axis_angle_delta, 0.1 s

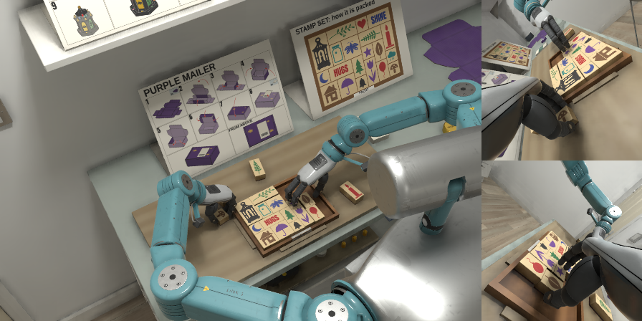R 463 -39 64, 3 23 -97, 13 96 23, 57, tips 15 10 124, 21 82 125, 3 81 125. L 568 166 45, 0 0 -100, -4 100 0, 27, tips 15 -27 125, 21 -68 126, 4 -69 125. Base. Camera -128 547 1182, 55 -36 -76, -60 -80 -5

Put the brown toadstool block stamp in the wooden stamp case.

right position: 0.6 -0.3 1.8; rotation: -0.82 0.16 -0.54 8.3; gripper: 5.5; thumb: 0.0 0.1 0.0; index: 0.0 0.0 0.0; middle: 0.0 0.0 0.0
left position: 0.0 0.0 0.0; rotation: 0.78 -0.08 0.62 0.1; gripper: 1.2; thumb: 0.1 -1.1 -0.3; index: 0.0 0.7 -0.1; middle: 0.0 0.4 -0.1
base: 0.0 0.0 0.0
